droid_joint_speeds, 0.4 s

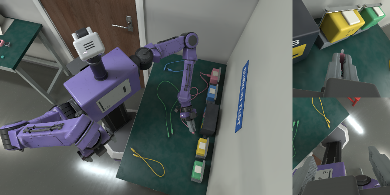R joints 163 35 61 84 29 -153 110, 376 -194 630, 0 0 -100, 0 -100 0, 94. L joints 81 82 54 122 -42 26 -52, 478 274 94, 78 -35 -52, -18 -92 35, 8. Torso joints 824. Base. Camera 625 -149 1381, -35 25 -90, 65 76 -5

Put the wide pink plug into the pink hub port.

[0.01, 0.00, 0.00, 0.00, 0.00, 0.00, 0.00, 0.00, -0.32, 0.14, -0.13, -0.01, -1.40, 1.14, 1.81, 1.00, 0.000, 0.000, 0.000, 0.000]
